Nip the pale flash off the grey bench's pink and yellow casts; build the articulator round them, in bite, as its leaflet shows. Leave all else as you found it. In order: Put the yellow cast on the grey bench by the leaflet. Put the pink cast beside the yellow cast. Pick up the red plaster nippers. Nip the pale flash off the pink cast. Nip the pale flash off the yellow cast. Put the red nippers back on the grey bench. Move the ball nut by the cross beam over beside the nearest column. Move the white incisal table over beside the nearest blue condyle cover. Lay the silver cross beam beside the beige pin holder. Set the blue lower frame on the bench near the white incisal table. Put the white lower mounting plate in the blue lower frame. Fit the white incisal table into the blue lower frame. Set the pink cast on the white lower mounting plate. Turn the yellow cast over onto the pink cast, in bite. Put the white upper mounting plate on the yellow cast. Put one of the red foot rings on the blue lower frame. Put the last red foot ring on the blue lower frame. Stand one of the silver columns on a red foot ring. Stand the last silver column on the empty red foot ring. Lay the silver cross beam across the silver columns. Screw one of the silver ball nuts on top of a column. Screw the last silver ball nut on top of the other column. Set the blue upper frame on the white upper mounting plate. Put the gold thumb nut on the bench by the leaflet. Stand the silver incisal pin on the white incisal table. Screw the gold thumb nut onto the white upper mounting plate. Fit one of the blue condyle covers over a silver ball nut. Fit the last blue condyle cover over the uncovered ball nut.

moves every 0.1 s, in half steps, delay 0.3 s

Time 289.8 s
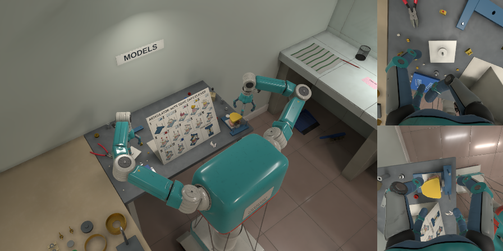C550 R593826559500600501469501405084t500451623i549500623m500549623r451500623e663786547 L430838500500600500480500598020t500478583i553500623m500444623r447500623e439784428

L507532504t500542529
L505522503t500529512
L504512500t500513503
L503504499
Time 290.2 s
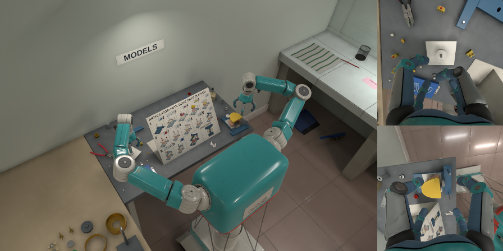C550 R592826559500600501469501405084t500452623i549500623m500549623r451500623e663786547 L432844501500600500480500598029t500509617i534500623m500466624r466500624e439786428

hold
Lt500502500
Lt500501500
hold
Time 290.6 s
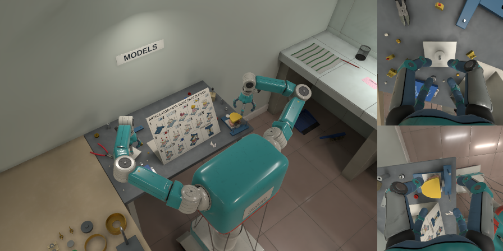C550 R593826559500600501469501405084t500452623i549500623m500549623r451500623e663786547 L432847501500600500480500598045t500529623i530500623m500470623r470500624e439788429

hold
L495512502
L491528504
L490542506
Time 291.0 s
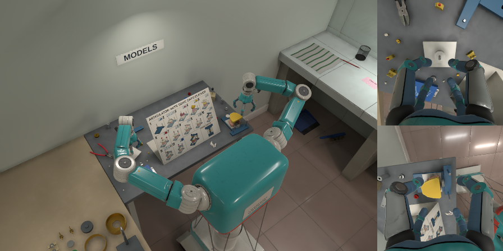C550 R593826559500600501469501405084t500452623i549500623m500549623r451500623e663786547 L432847501500600500480500598046t500530623i530500623m500470623r470500624e439788429

L490544506
L495540502
L498532499
L501522498
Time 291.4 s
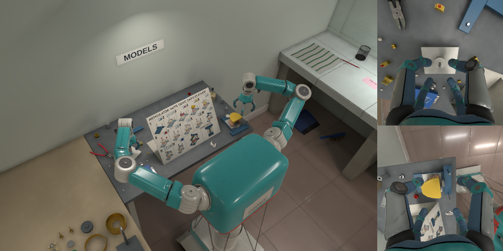C550 R593826559500600501469501405084t500452623i549500623m500549623r451500623e663786547 L430854503500600500480500598046t500530623i530500623m500470623r470500624e439791430

L501512498
L501506498
hold
hold
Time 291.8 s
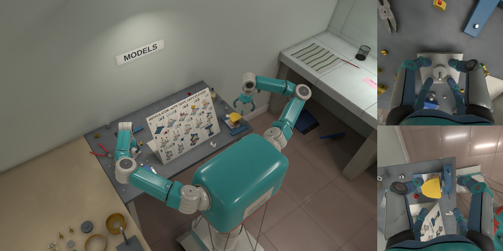C550 R593826559500600501469501405084t500452623i549500623m500549623r451500623e663786547 L430860503500600500480500598046t500530623i530500623m500470623r470500624e440795431

Lt500496500i496500500m500504500r504500500
Lt500495500i495500500m500505500r505500500
Li495500500m500505500r505500500
Lt500495500i495500500m500505500r505500500
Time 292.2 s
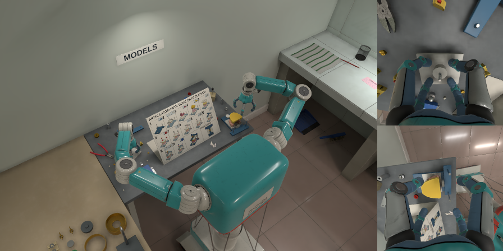C550 R593826559500600501469501405084t500452623i549500623m500549623r451500623e663786547 L430861503500600500480500598046t500530623i530500623m500470623r470500623e440796431

Lt500495500i495500500m500505500r505500500
Lt500495500i495500500m500505500r505500500
Lt500495500i495500500m500505500r505500500
Lt500495500i495500500m500505500r505500500
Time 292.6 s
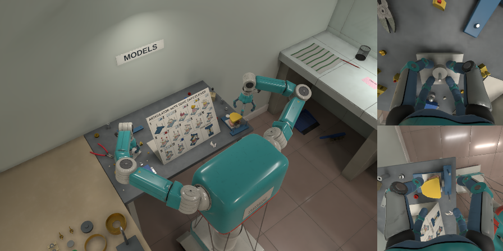C550 R593826559500600501469501405084t500452623i549500623m500549623r451500623e663786547 L430861503500600500480500598034t500523623i524500623m500476623r475500623e440796431

Lt500501500i495500500m500505500r505500500
Lt500501500i500500499m500501500r505500500
L501500498t500496498i496500498m500504498r504500498
Lt500491496i489500495m500511495r510500495
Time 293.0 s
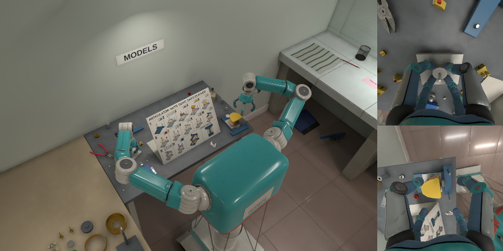C550 R593826559500600501469501405084t500451623i549500623m500549623r451500623e663786547 L430861503500600500480500598025t500519624i520500624m500480624r481500623e440796431

Lt500487495i483500492m500517492r515500492
Lt500487495i482500492m500517492r516500492
Lt500488495
hold
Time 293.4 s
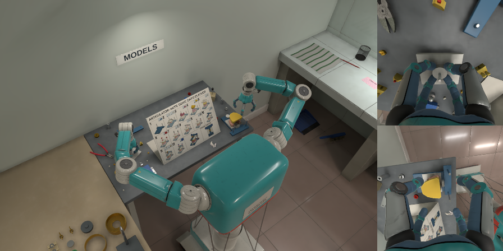C550 R593826559500600501469501405084t500452623i549500623m500549623r451500623e663786547 L430861503500600500480500598023t500519623i519500623m500482623r482500623e440796432

hold
L502482496
L506466489
L516450470
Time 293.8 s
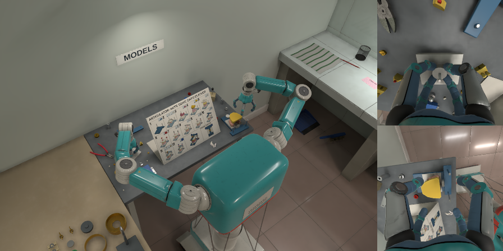C550 R593826559500600501469501405084t500452623i549500623m500549623r451500623e663786547 L430861503500600500480500598022t500518623i519500623m500482623r483500623e440796431

L528444452500504500500
L537442447500526500500
L543444450500550500500
L548446458500566500500
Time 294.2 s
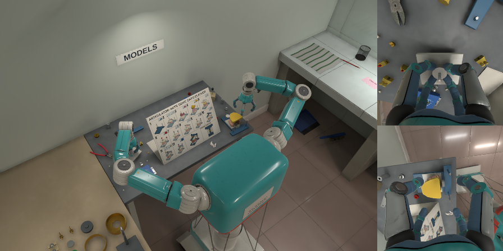C550 R592826559500600500469501405084t500452623i549500623m500549623r451500623e663786547 L433852497500600500481500598022t500518623i519500623m500482623r483500623e437790424

L551448464498572499500
L556452471498574499500
L562454479498574499500e502478488
L565458485498576499500i482499491r515499492e505476498
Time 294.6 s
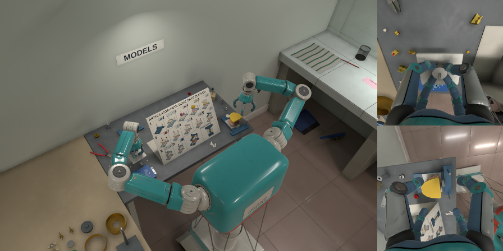C550 R592826559500600500469501405084t500452623i549500623m500549623r451500623e663786547 L441843488500600500519500598022t500518623i519500623m500482623r483500623e435785416

L567460490500576500500i482499491r515499493
L568464496501574498500
L570468501498574499500i482499491r515499493
L572470505498574499500i482499491r515499493
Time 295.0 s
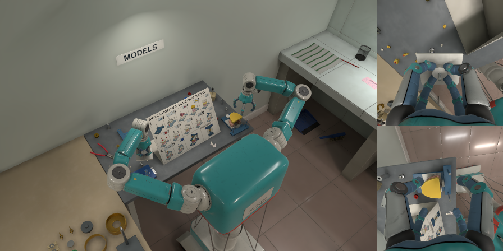C550 R593826559500600500469501405084t500452623i549500623m500549623r451500623e663786547 L455833484499600500569501572022t500518623i519500623m500482623r483500623e436780414

L574472510500576500500i482499491r515499493
L573476512500576500500i482499491r515499493
L573478517499574497500i482498491r515498493e520490547
L573480521499574497500t500488494i482498491r514498493
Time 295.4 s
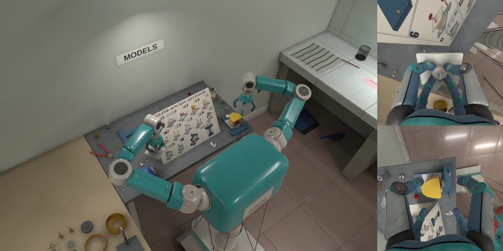C550 R593826559500600501469501405084t500451623i549500623m500549623r451500623e663786547 L470827485500600500597501524022t500518623i519500623m500482623r483500623e438778419

L572482523500574500500i482498491r514498493
L572486523500574500500i482498491r514498493
L573488525500576500500i482498491r514498493
L571492529500576500500i482498491r514498493
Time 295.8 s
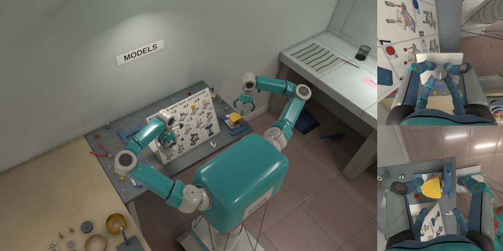C550 R593826559500600501469501405084t500451623i549500623m500549623r451500623e663786547 L486823489500600500595500468022t500518623i519500623m500482623r483500623e442776429

L570496531501574498500i482498491r514498493
L561500526500564500500i482498491r514498493
L549502522500554500500i482498491r514498493
L536504517500542500500i482498491r514498493
